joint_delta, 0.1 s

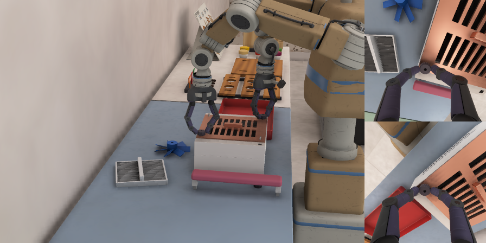R joints 102 4 -107 124 -71 1 162, 251 -96 924, 0 0 -100, 69 73 -1, 23, tips 0 -21 146, 0 18 147. L joints 111 -7 -136 76 -46 30 -163, 439 90 925, 0 0 -100, -94 -35 0, 22, tips 0 20 146, 0 -19 147. Torso joints 534. Base. Camera 219 1773 1576, 16 -93 -35, -99 -17 0

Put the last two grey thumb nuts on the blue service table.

R500498500503500497493480t500529486i500464478 L498501503499496499511481t500471484i500538476 B500500500
